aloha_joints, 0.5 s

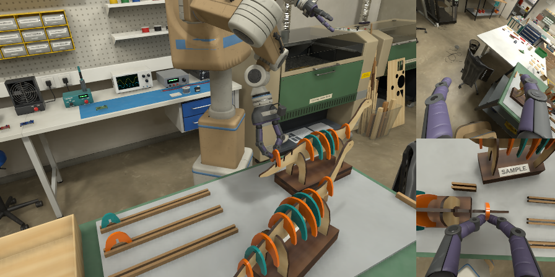R joints 89 45 -130 130 -76 -46 -49, 295 -394 163, 29 -31 -90, -68 -73 4, 0, tips 0 -6 145, 0 9 146. L joints 39 78 -19 142 -59 -21 -123, 425 294 437, 78 -35 -52, -12 -90 43, 126, tips 0 75 146, 0 -74 147. Torso joints 737. Base. Camera 381 -1117 619, -33 81 -49, 94 35 -6
[0.676, 1.357, -0.331, 2.482, -1.037, -0.368, -2.155, 1.00, 0.000, 0.075, 0.146, 0.000, -0.074, 0.147, 1.545, 0.782, -2.278, 2.261, -1.331, -0.796, -0.848, 0.00, 0.000, -0.006, 0.145, 0.000, 0.009, 0.146, 0.737, 0.000, 0.000, 0.000]

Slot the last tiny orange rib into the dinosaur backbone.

[0.676, 1.357, -0.331, 2.481, -1.036, -0.368, -2.156, 1.00, 0.000, 0.075, 0.146, 0.000, -0.074, 0.147, 1.516, 0.785, -2.275, 2.234, -1.300, -0.816, -0.883, 0.00, 0.000, 0.015, 0.132, 0.000, -0.024, 0.124, 0.737, 0.000, 0.000, 0.000]
